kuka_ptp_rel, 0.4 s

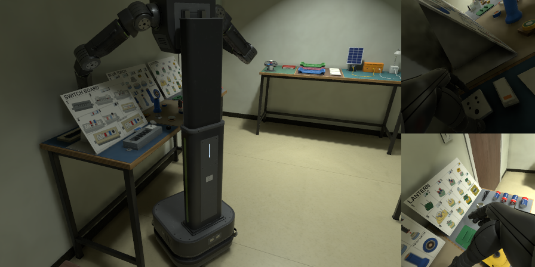R joints -15 46 20 123 57 -65 77, 454 -330 329, 32 72 -61, 72 -60 -34, 81, tips 13 -10 103, 18 89 104, 3 90 105, -11 90 102, -24 88 86. L joints 37 50 -75 59 126 -34 -76, 470 323 40, -8 -7 -99, -67 74 0, 36, tips 12 -6 105, 13 -73 105, 6 -37 63, -9 -34 56, -18 -33 50. Torso joints 921. Base. Camera -1116 732 567, 75 -53 -40, -58 -81 -1

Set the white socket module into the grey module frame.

L: PTP_REL {A1 -0.64, A2 -1.25, A3 0.94, A4 -2.08, A5 0.34, A6 -0.56, A7 -1.47}
L: GRIP(28.4)
L: SET_thumb({thumb_x -0.2, thumb_y -2.5, thumb_z 0.0})
L: SET_index({index_x 0.0, index_y 6.4, index_z 0.0})
